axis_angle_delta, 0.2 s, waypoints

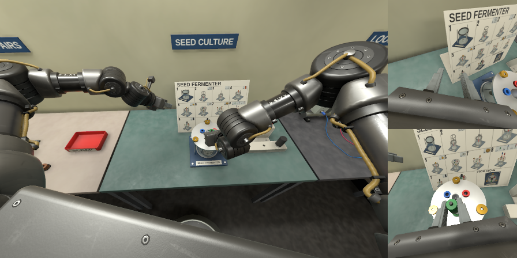R 507 10 221, 70 33 -64, 42 -91 0, 22. L 631 270 246, 66 -25 -71, -35 -94 0, 43. Base. Camera 126 15 686, 63 13 -76, 20 -98 0

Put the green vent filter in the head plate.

right position: 0.0 0.0 -0.3; gripper: 0.0
left position: 0.0 0.0 0.0
base: 0.0 0.0 0.0
